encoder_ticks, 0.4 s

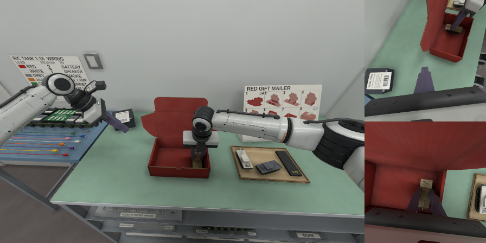R joints 83 18 -95 85 73 -78 70, 533 -49 43, 21 0 -98, 1 -100 0, 29. L joints 64 53 -49 86 87 -83 -34, 573 271 159, 27 -41 -87, -87 -50 -3, 0. Torso joints 350. Base. Head 2 38. Camera 156 4 532, 79 3 -61, 4 -100 0
2993,2252,969,3017,2873,1159,2839,29,2777,2648,1490,3024,3042,1104,1656,0,350,0,0,2048,2075,2478

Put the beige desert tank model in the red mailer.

2998,2249,964,3016,2878,1161,2841,44,2778,2648,1491,3024,3043,1104,1656,0,350,0,0,2048,2075,2478
